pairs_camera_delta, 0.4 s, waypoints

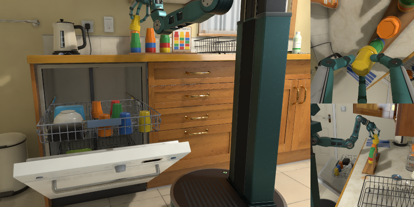R -112 -520 1419, -38 80 46, 13 54 -83, 46, tips 0 -30 152, 27 16 152, -28 16 152. Base. Camera 890, -1 -98 -19

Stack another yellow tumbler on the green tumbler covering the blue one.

position x=-1 y=+13 z=+3 rotation rx=-2.0 ry=+0.7 rz=-5.3 grip=-15 thumb thumb_x=+0 thumb_y=+9 thumb_z=-3 index index_x=-13 index_y=-5 index_z=-5 middle middle_x=+14 middle_y=-9 middle_z=-5 | base forward=+0 left=+0 turn_left=+0.0
